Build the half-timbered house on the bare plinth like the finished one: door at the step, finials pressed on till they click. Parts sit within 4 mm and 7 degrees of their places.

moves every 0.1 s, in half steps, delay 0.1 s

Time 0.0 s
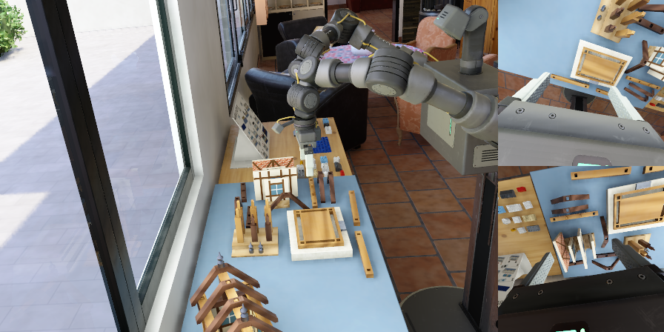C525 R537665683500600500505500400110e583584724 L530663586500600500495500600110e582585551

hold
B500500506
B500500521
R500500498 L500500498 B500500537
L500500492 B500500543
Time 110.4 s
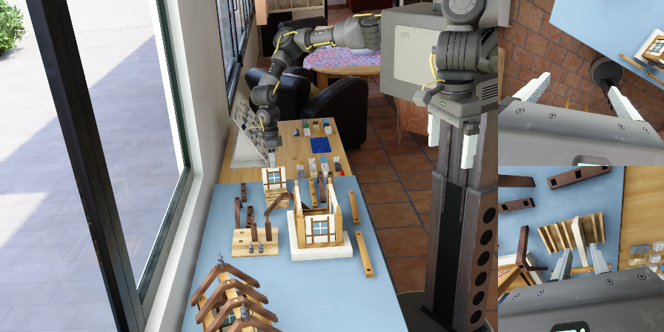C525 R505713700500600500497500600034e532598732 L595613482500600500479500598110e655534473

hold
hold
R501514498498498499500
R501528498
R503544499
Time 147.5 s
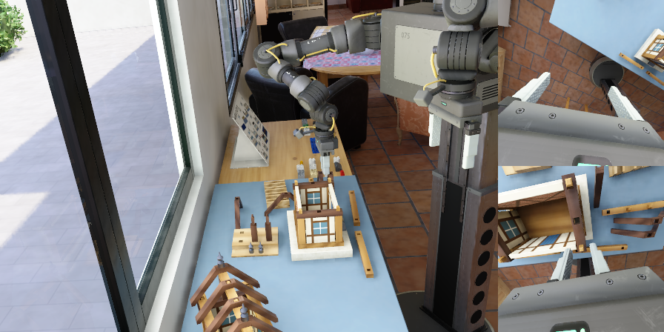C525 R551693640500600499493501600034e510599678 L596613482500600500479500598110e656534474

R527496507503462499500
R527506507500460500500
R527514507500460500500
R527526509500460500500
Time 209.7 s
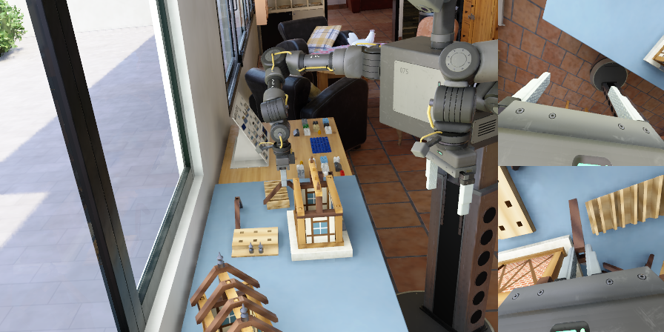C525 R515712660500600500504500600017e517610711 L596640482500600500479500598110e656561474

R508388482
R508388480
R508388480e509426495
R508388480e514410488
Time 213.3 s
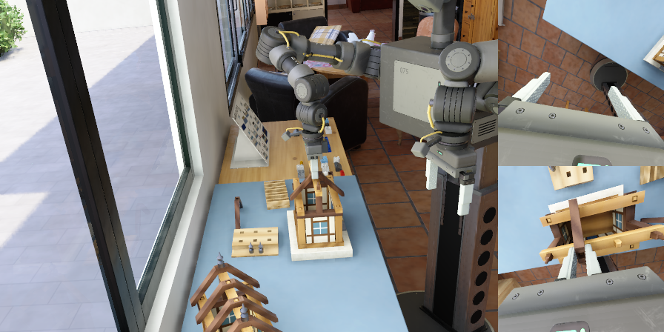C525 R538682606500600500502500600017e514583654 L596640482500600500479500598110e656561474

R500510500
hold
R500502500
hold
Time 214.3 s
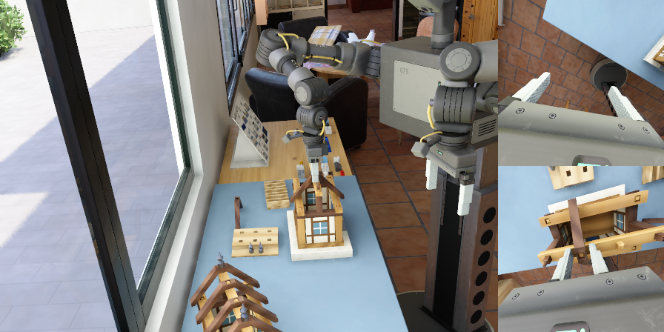C525 R538684606500600500502500600034e513584654 L596640482500600500479500598110e656561474

hold
R499486502
R497462501500498500500
R491444505500494500500
R481440514500488500500
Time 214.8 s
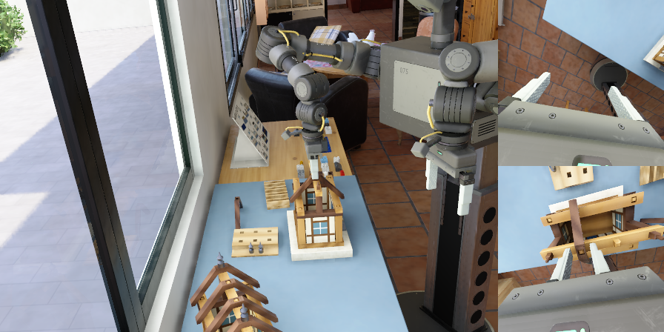C525 R537679606500600500501500600034e514582655 L596640482500600500479500598110e656561474

R466456525500478500500
R450480536500468500500
R441506543500462500500e497500555
R438524545500460500500
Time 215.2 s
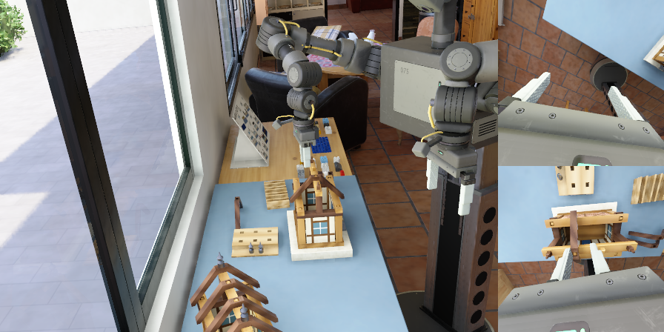C525 R530672612500600500484500599034e515576664 L596640482500600500479500598110e656561474

R436534545500460500500
R436540545500460500500
R438542546500460500500
R438542546499458502500
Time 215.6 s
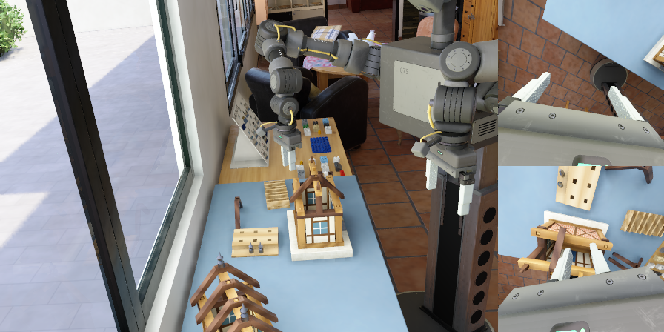C525 R517679621501600500457500590034e513580674 L596640482500600500479500598110e656561474

R438542545499458502500
R438542544499458502500
R438542544500460500500e495540533
R436542545500460500500e495544533
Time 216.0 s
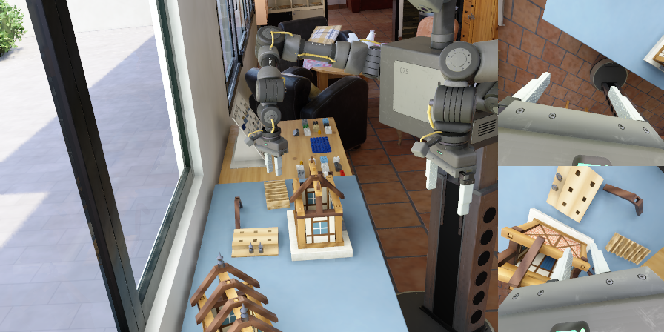C525 R504688630500600500432500574034e512587682 L596640482500600500479500598110e656561474

R436542545499460502500e497544529
R437540543499458502500e498538525
R438542545499458502500
R438542546499458502500e498536514
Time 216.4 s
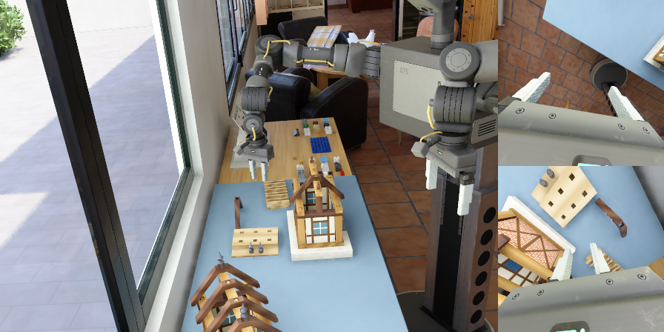C525 R491697639500600500414500551034e511595688 L596640482500600500479500598110e656561474

R438546544500460500500e497540507
R438552544500460500500e496542498
R439560542499460502500e498552495
R444562540499464502500e495552491
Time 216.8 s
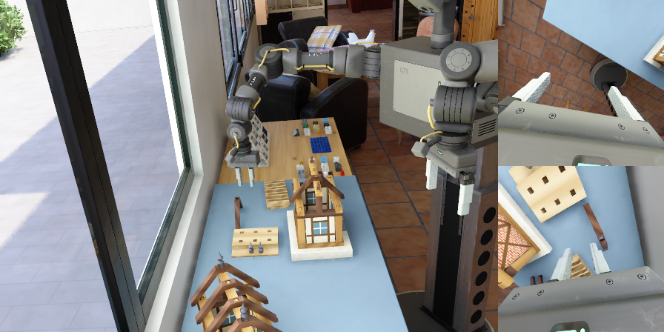C525 R478707648501600500403501525034e510603689 L596640482500600500479500598110e656561474

R454558533499470502500e496550488
R467544523501478503500e498536484
R479530513501486503500e498532490
R491510505500492500500
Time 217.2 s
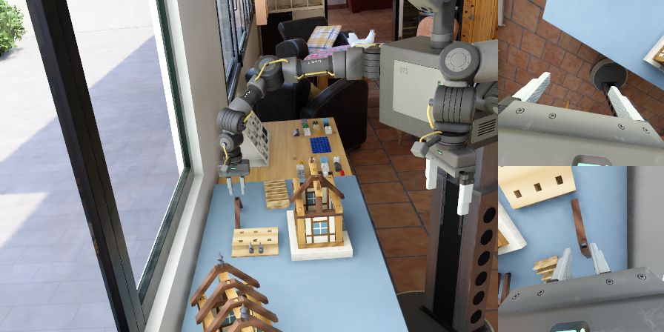C525 R469718654500600500400500506034e510613687 L596640482500600500479500598110e656561474

hold
R500500500
hold
hold
hold
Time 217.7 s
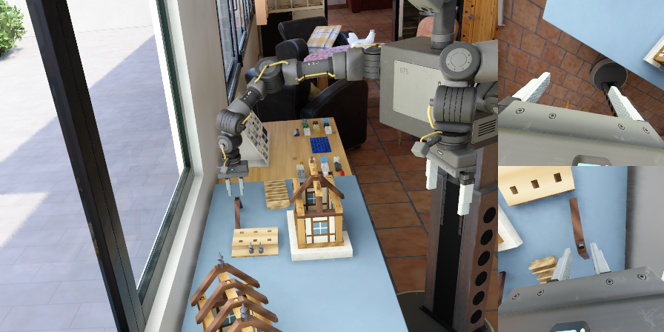C525 R468718655500600500400500504034e510615686 L596640482500600500479500598110e656561474

R500506500
R502514501501500503500
R502526501
R502530501
R500526500
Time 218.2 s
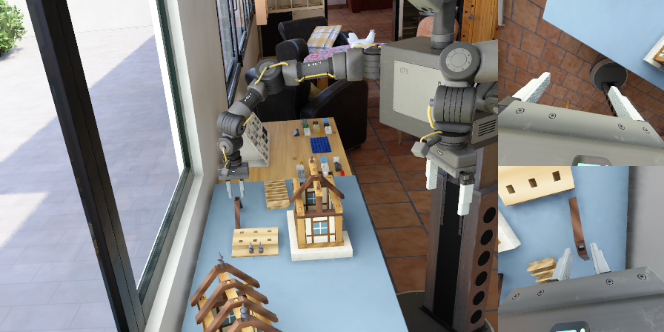C525 R469721655499600500400499504034e510617686 L596640482500600500479500598110e656561474

R500518500
R500510500
hold
hold
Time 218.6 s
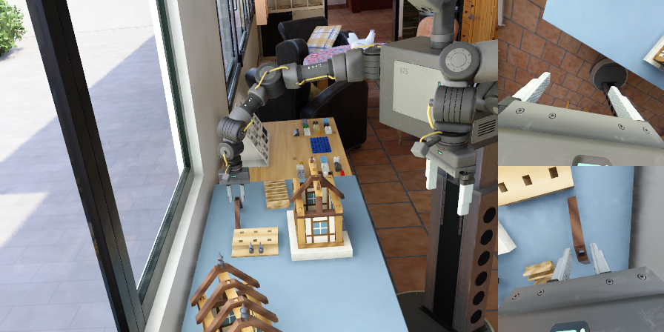C525 R469725655499600500400499504034e510620684 L596640482500600500479500598110e656561474

R500500500500500500466
hold
hold
hold
hold
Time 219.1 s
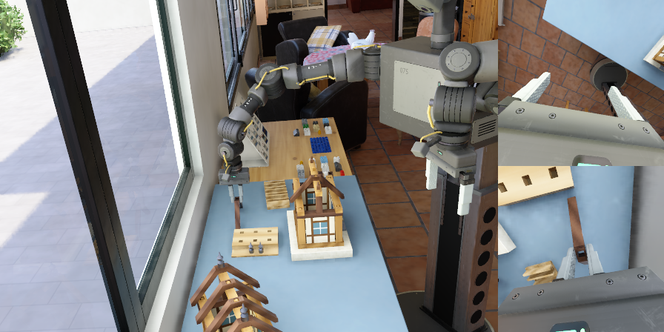C525 R468726655499600500400499504018e510620684 L596640482500600500479500598110e656561474

hold
R500496500
R500484500
R500468500500502500500
R503452497
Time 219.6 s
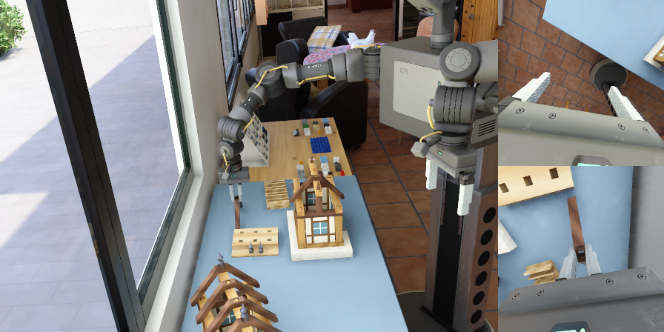C525 R468724655499600500400499504017e510619685 L596640482500600500479500598110e656561474

R509440493500506500500
R521424481500514500500
R535414467498522499500
R548412453500530500500
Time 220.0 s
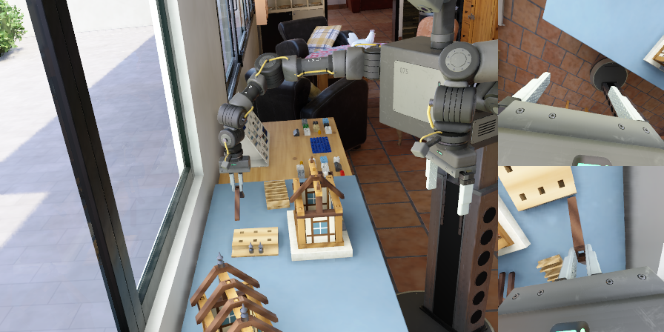C525 R471710652499600500401499511017e510612689 L596640482500600500479500598110e656561474

R556418448501536498500
R561420443501538498500
R561422443501538498500e501448483
R561422441501538498500e502436475
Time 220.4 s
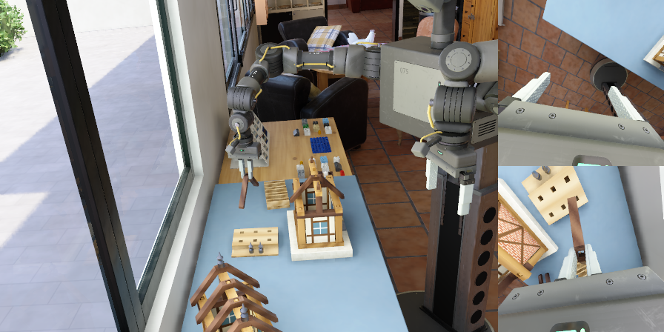C525 R483694642499600500406499535017e511603691 L596640482500600500479500598110e656561474

R563424442501538498500e504430469
R562424444499540497500e507434468
R561422443499540497500e511428463
R561424443501538498500e512430460
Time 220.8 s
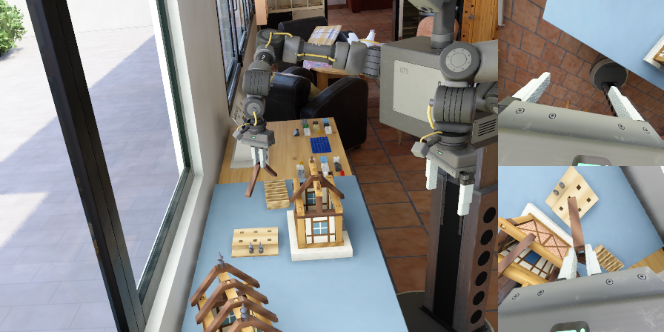C525 R495678630500600500420500559017e512589686 L596640482500600500479500598110e656561474

R561424443500538500500e518426456
R561422443500538500500e520432456
R561424443501540498500e520440456
R561430443501540498500e524438452
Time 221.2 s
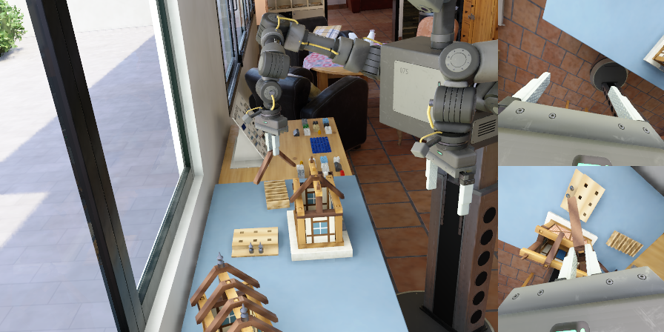C525 R508662618499600500438500579017e515575677 L596640482500600500479500598110e656561474

R560442445501538498500e527442451
R561460443500538500500
R561482443498538499500
R561510443498540499500
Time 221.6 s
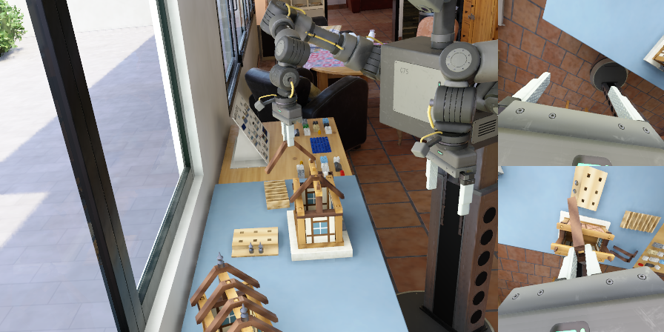C525 R520652607500600501462499593017e520564667 L596640482500600500479500598110e656561474

R558532444501540498500
R557556446501538498500
R555570447500536500500
R546580458500528500500e492550436
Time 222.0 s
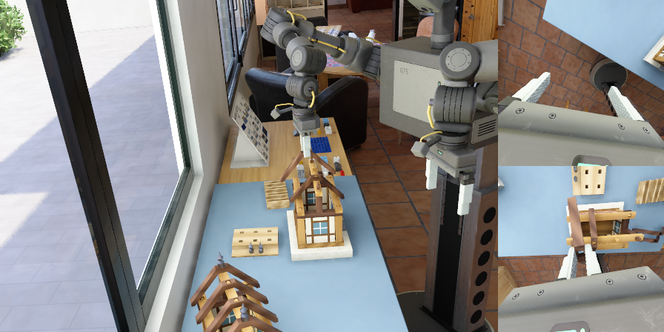C525 R532659596501600501489500599017e520568654 L596640482500600500479500598110e656561474

R532576470498520499500e493550449
R517564485498512499500
R507544494
R503526499
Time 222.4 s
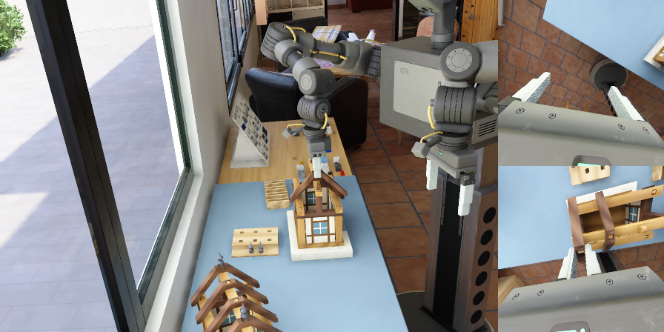C525 R538674590501600500501500600017e518578643 L596640482500600500479500598110e656561474

R500510500
hold
hold
hold
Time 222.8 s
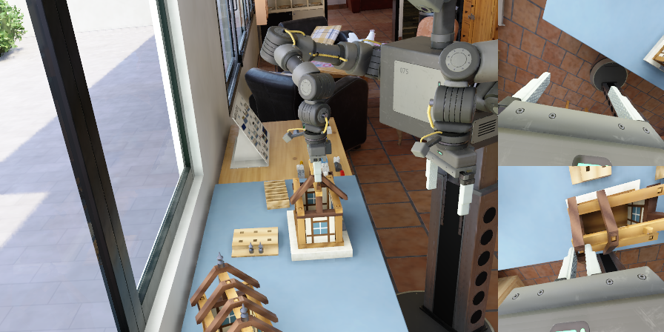C525 R538676590501600500501500600017e518580642 L596640482500600500479500598110e656561474

hold
R499502502499500502500
R499506502
R502508501501500503500
R500510500
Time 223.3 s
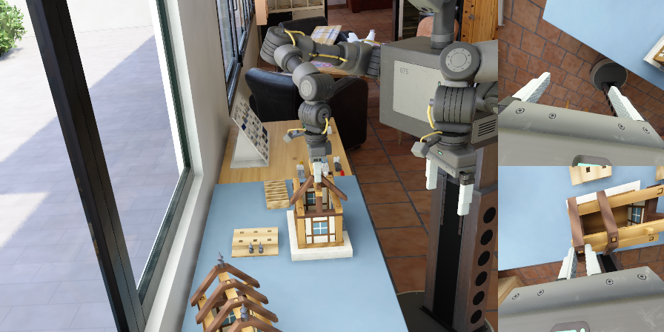C525 R538677590500600500501500600017e518581642 L596640482500600500479500598110e656561474

R500512500
R500516500
R500516500
R500514500
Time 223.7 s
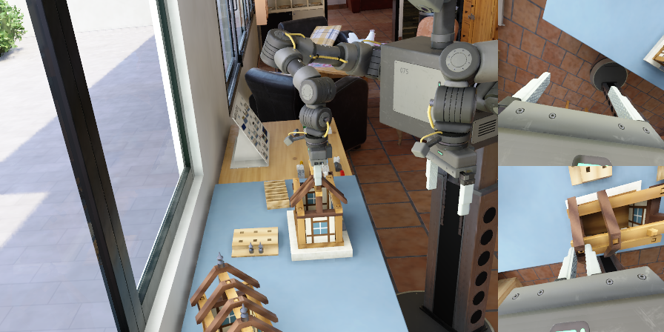C525 R538680590499600500501500600017e518582640 L596640482500600500479500598110e656561474

R500512500
R500510500
R500512500
R501512503
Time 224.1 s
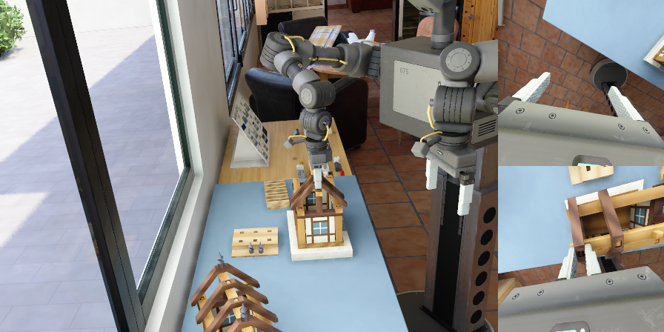C525 R538682590499600500501500600017e517585640 L596640482500600500479500598110e656561474

R501510503
R499506502
R500502500
hold
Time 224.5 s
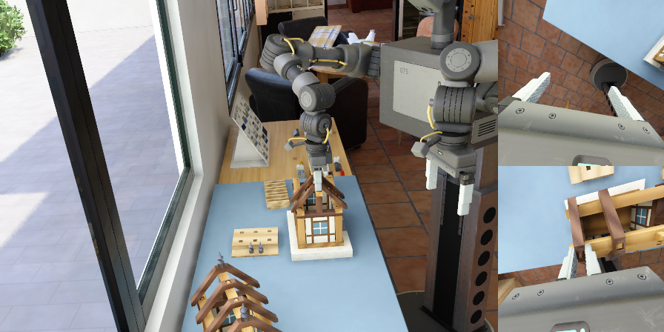C525 R538684590499600500501500600017e517586640 L596640482500600500479500598110e656561474

hold
R500500500500500500517
hold
hold
hold
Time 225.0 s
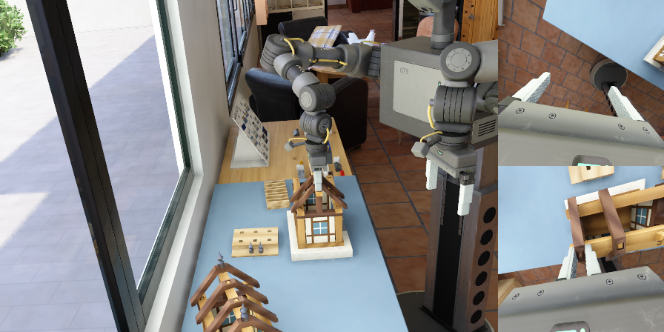C525 R538684590499600500501500600018e517586640 L596640482500600500479500598110e656561474

hold
hold
R500488500
R500466500
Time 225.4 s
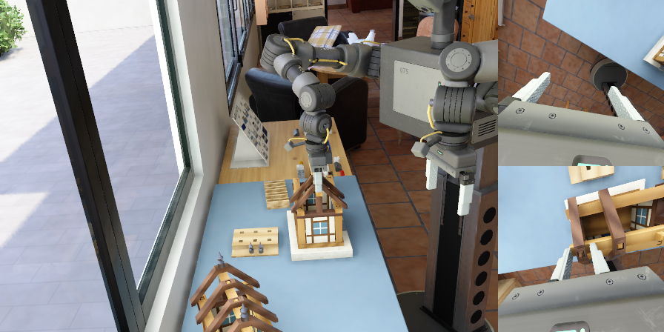C525 R538684590499600500501500600034e517586640 L596640482500600500479500598110e656561474

R498448504500504500500
R499438508500508500500e509452521
R495446517500516500500e506458528
R492464525500524500500e499472534
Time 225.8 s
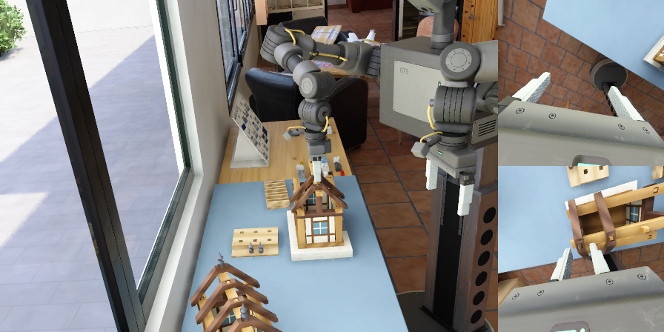C525 R538673591499600500505500600034e518580642 L596640482500600500479500598110e656561474

R488486530501528498500
R487502531501530498500
R488510528500526500500
R493510521500520500500
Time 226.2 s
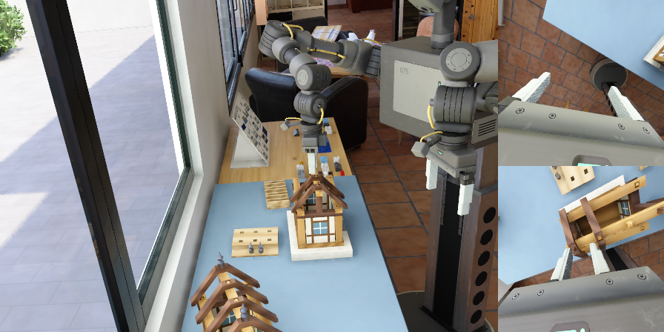C525 R536671597500600500525500597034e517577649 L596640482500600500479500598110e656561474

R495506513500512500500
R498502506500506500500
hold
hold
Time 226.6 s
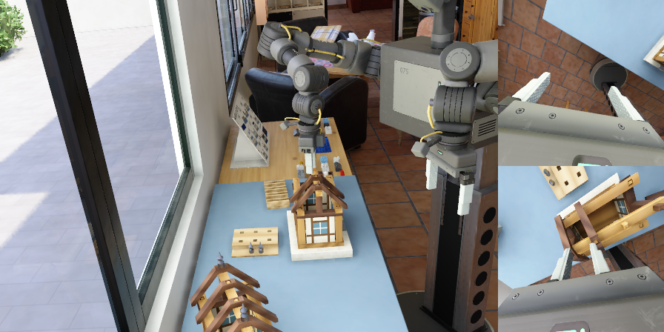C525 R535672599500600500532500595034e516578652 L596640482500600500479500598110e656561474

hold
B500500494
B500500483
B500500469
R499500504 L497500503 B500500457
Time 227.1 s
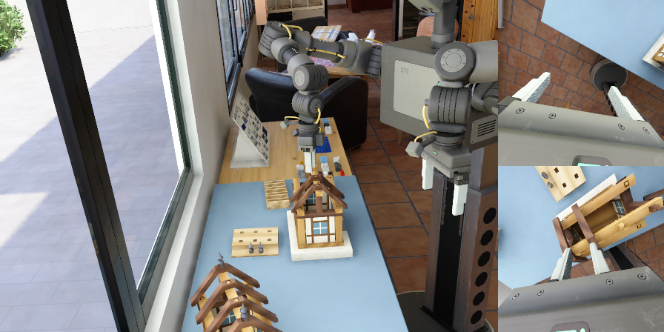C525 R534672602500600500535500594034e516578654 L592640483500600501482499598110e653561474

R498502506 L494498504 B500500447
L496498505 B500500438
B500500431
R501498502 L500500502 B500500425
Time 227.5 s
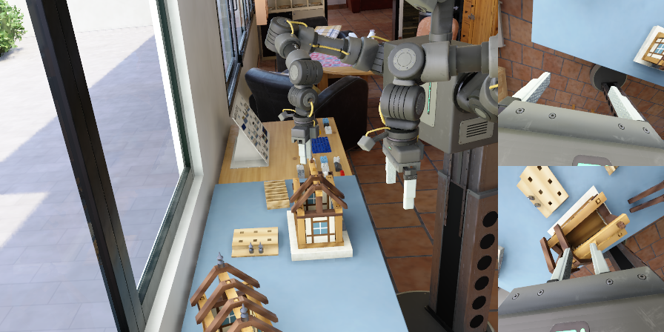C525 R532672621500600500550500587034e522578673 L570640494500600500498500600110e631561475

B500500421
R500500502500502500500 B500500419
R500500502 B500500420
B500500423
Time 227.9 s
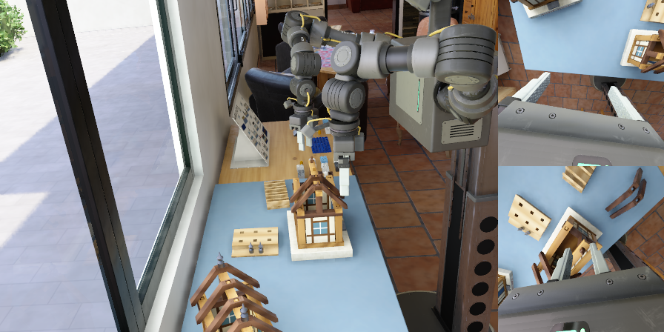C525 R536672648500600500569500573034e537578701 L543640516500600500521500598110e599561482

B500500427
B500500434
B500500443
L502500498 B500500453
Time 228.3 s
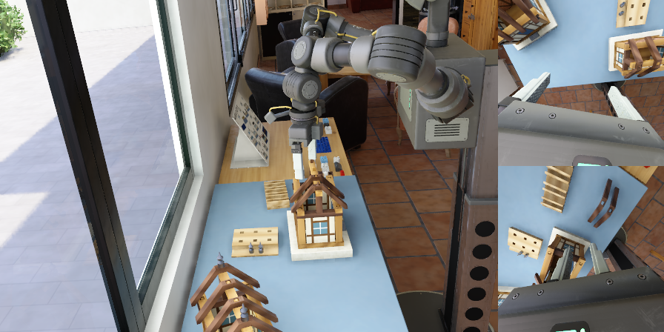C525 R544672670500600500582500557034e557578722 L524640540500600500540500592110e570561496

R500500498 B500500464
R499500496 L503500495 B500500476
R499500496500498500500 B500500489
L503500495
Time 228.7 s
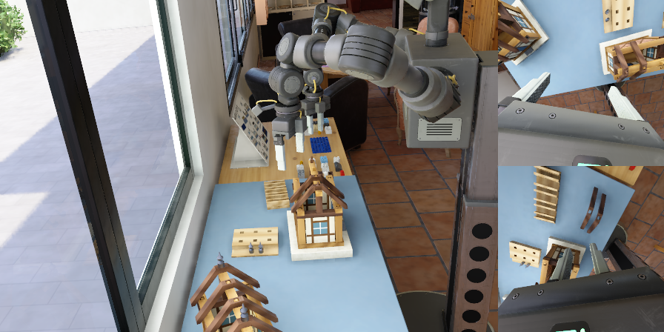C525 R548672680500600500587500549034e569578732 L517640552500600500549500587110e557561505

hold
hold
R500500500
hold
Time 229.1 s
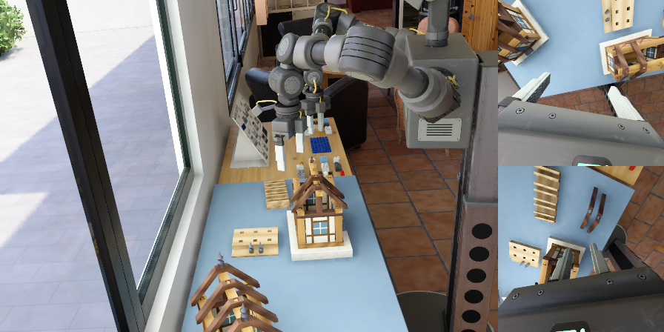C525 R548672680500600500587500550034e569578732 L517640551500600500549500587110e557561505

hold
hold
R502518506500506500500
R504540511500514500500
